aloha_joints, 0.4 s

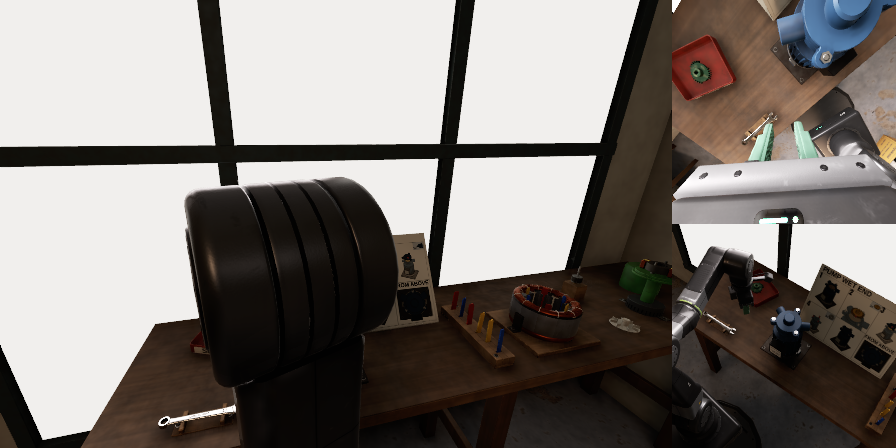R joints -24 9 82 0 89 55, 429 93 997, 1 0 -100, -51 -86 0, 29. Torso joints 264. Base. Camera -77 -9 1350, 95 -9 -30, -10 -100 0
[-0.422, 0.151, 1.438, -0.005, 1.549, 0.962, 0.26, 0.264, 0.000, 0.000, 0.000]

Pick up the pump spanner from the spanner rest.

[-0.597, 0.174, 1.499, 0.000, 1.462, 0.378, 0.26, 0.264, 0.000, 0.000, 0.000]
